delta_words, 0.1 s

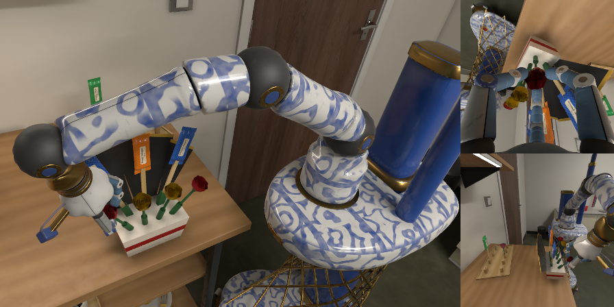R -173 574 497, 16 91 39, -53 -26 81, 30, tips 0 -24 145, 20 11 145, -20 11 146. Base. Camera 762, 8 62 78, 99 -12 0

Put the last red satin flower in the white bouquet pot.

R down 8 away 2 tipaway 1 close 15t500506497i492496496m509496496 B500500500
